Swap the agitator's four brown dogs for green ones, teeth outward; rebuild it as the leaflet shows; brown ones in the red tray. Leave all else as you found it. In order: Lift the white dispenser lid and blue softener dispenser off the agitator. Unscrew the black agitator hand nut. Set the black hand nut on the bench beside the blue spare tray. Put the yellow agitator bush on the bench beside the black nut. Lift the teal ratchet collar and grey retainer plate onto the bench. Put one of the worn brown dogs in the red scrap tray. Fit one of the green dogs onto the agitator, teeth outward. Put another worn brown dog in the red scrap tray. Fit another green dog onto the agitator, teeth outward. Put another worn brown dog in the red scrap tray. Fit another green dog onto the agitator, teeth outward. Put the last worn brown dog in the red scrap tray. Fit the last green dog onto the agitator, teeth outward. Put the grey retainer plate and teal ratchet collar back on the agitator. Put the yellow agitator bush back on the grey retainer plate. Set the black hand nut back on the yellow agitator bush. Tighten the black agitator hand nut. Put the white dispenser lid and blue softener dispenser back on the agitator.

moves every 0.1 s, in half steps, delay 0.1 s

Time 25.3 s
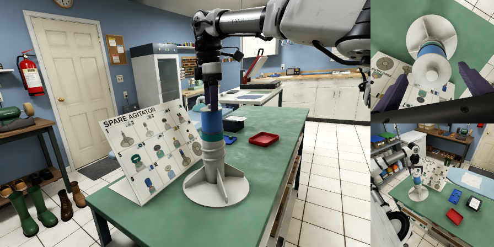C516 R517532393500600499505499400088e568491320

R500552500
R500534500
R500516500
hold
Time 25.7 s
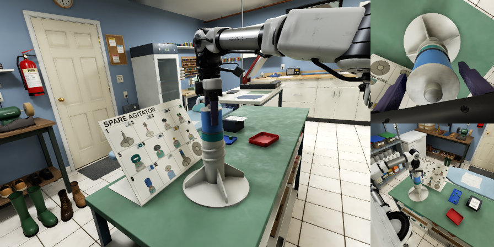C516 R517540393500600500505500400088e567494319

hold
R500500500500500500472
hold
hold
hold
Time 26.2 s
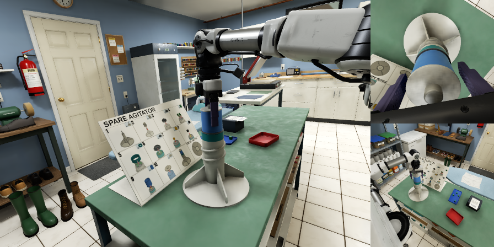C516 R517540393500600500505500400072e567494319

hold
hold
hold
R500500500500500500490
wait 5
R500480500
R500458498
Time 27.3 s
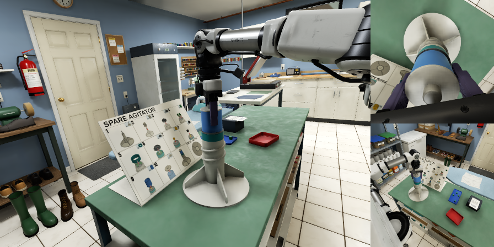C516 R517539393500600500505500400066e567494319

R496440494
R489438485
R474458468
R457484449
